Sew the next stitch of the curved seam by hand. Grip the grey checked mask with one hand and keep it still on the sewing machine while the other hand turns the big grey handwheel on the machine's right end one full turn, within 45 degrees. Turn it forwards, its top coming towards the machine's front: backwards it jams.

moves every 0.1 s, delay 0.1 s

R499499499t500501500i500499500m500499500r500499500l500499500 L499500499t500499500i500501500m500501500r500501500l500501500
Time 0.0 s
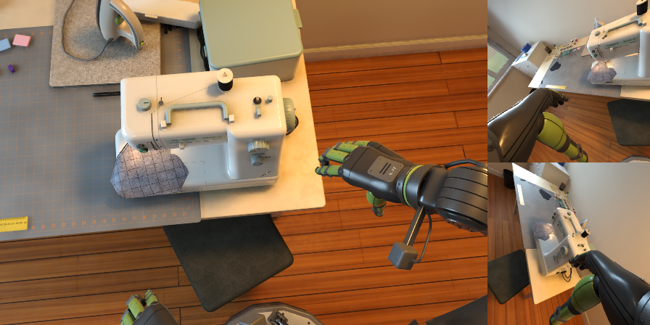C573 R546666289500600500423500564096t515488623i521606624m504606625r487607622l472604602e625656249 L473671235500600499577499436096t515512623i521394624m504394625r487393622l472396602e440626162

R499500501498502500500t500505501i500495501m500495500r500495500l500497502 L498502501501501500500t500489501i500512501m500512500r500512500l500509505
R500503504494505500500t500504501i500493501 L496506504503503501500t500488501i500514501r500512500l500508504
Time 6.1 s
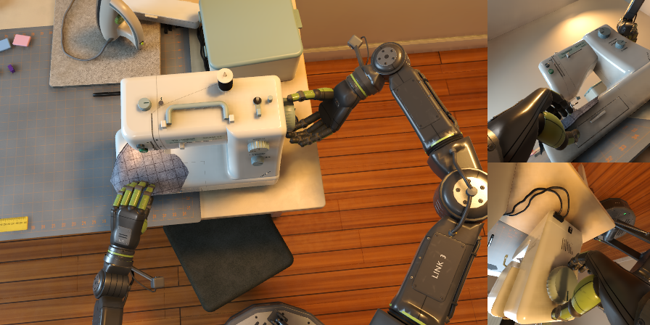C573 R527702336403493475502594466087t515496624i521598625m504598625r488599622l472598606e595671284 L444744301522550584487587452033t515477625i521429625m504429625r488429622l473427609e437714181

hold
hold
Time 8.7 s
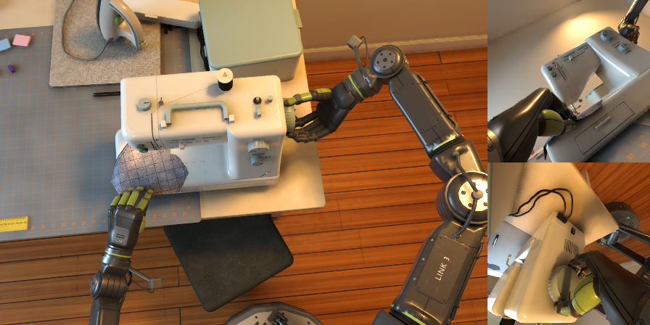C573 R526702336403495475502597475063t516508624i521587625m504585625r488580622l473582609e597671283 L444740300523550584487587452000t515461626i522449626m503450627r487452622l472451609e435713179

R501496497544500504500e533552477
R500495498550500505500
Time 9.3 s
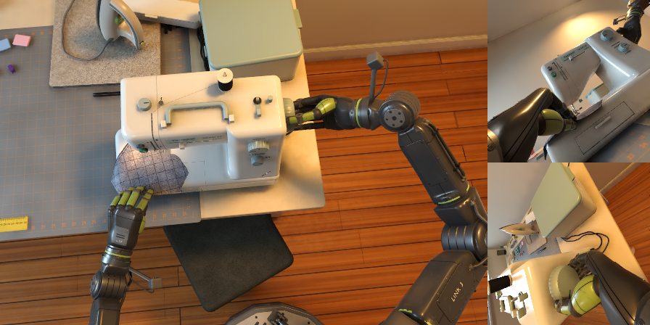C573 R526703336403512479495574567063t516510624i521589625m503587625r488580622l473582609e612700269 L444740300522550584487587452000t515460626i522449626m503450627r487453622l472451609e434713179

R502493497551500506500e500544472
R502493496551500506500e493546472
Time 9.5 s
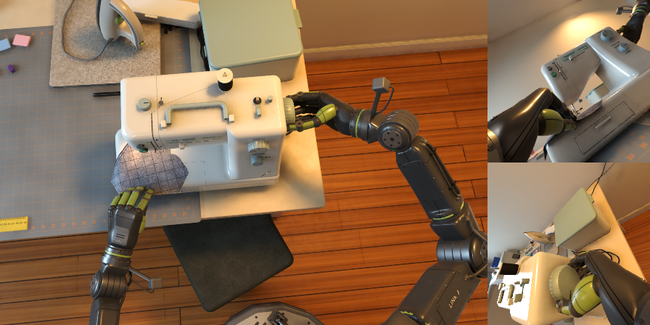C573 R526703336403517485492536593063t514510624i521589625m503587625r488580622l473582609e613714260 L444740300522550584487587452000t515460626i522449626m503451627r487453622l472451609e434713179

R503493496551500506500t502521498m501489499r500496499
R505492497550501505500e458562479
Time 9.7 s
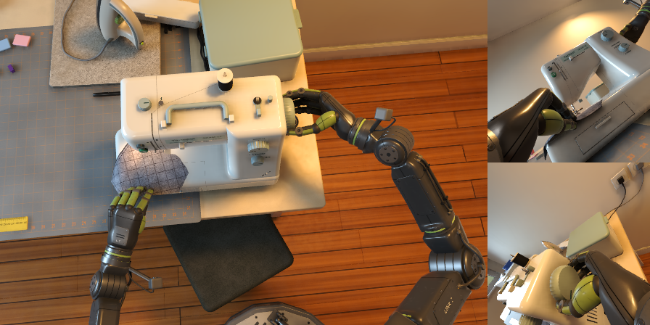C573 R526704336402519491491500600063t513510624i521589625m503588625r487580622l473582609e610725255 L444740300522550584487587452000t515460626i522449626m503451627r487453622l472451609e434713179

R506492497548501505500e431568485 L499501498
R507492497546501505500t505522498r500498500e410559494
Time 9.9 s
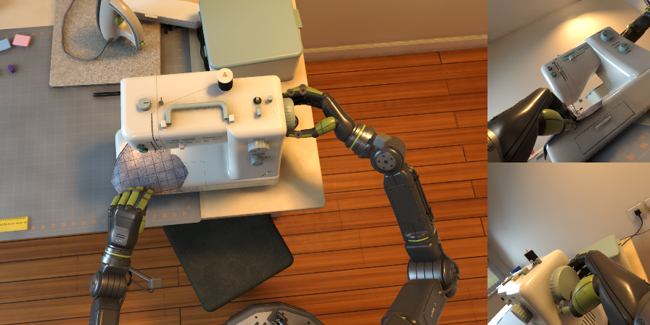C573 R525704336402518498492466594063t512509625i521588625m503586626r487579621l473582609e596739251 L444740300523550584487587452000t515460626i522449626m503450627r487453622l472451609e434713179

R507494497546500505500e410537503
R506495497545500505500t506525497i499484499m501492499r500501500e433514511
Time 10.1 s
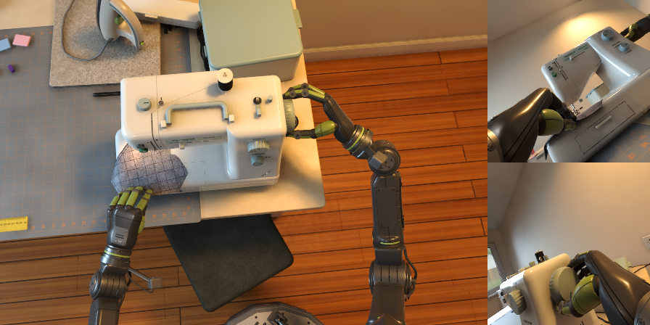C573 R525704336401515503493438578063t513508625i521586625m503585626r487578621l473582609e576748251 L443740300522550584487587452000t515460626i522449626m503450627r487453622l472451609e434713178

R506495497543500504500e457499516
R507495497535500503500
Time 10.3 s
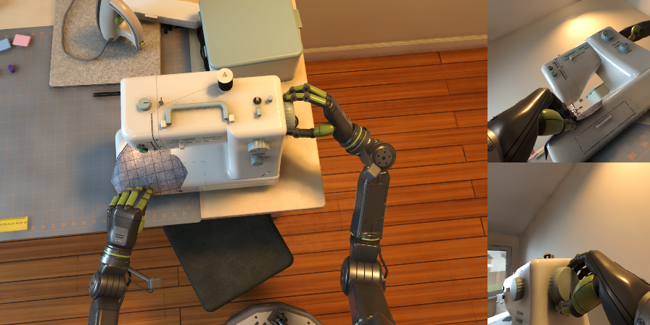C573 R525703336401511507495417555063t514507625i520586625m503585626r487579621l473582609e566749253 L443740300522550584487587452000t515460626i522449626m503450627r487453622l472451609e434713178

R507494498525500503500i500485499m501494499r501499500
R507494497515500502500
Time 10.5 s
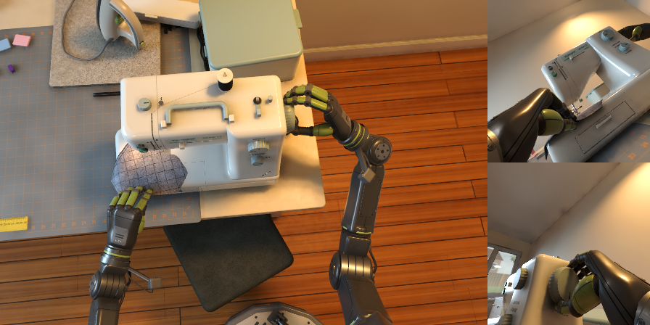C573 R524703336401507509496408539063t515507625i520586626m503584626r487579621l473582609e563748256 L443740300522550584487587452000t515460626i522449626m503451627r487453622l472451609e434713178

R507494497507500501500
hold
